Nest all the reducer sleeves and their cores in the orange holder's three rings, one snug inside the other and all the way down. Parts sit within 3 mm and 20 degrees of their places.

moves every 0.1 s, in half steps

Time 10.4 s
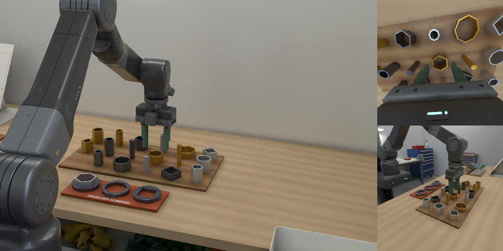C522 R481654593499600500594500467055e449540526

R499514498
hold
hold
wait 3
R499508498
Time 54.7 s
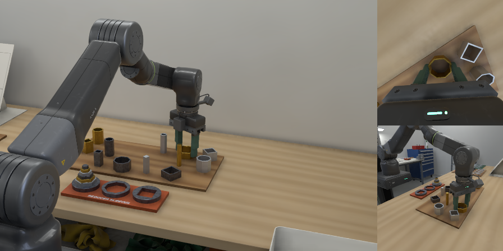C522 R505663606500600500571500430054e462561535

hold
R499500498500500500490
hold
R499496498
R499486498
R499464498
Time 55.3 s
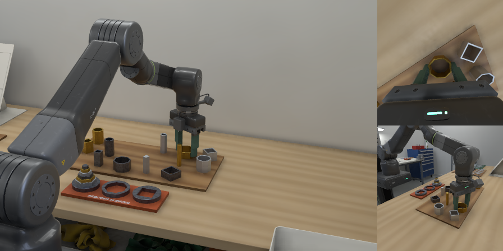C522 R505662606500600500571500430054e462561535

R499438498
R494422492502498499500
R487418482500496500500
R473432465500492500500
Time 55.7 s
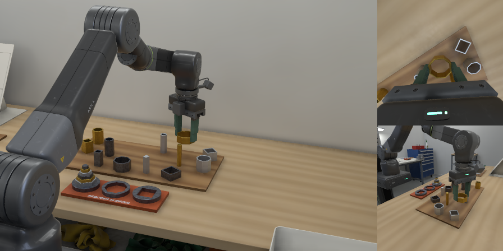C522 R504650605500600501572500431054e460551531

R459458446500488500500
R446480431500484500500
R440492422500482500500
R439496421500482500500
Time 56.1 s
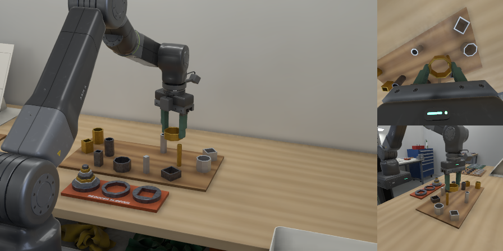C522 R493642591500600501579500439054e453536521

R439498421498482501500
R439498421498482501500
R439498421500482500500
R439500421500480500500
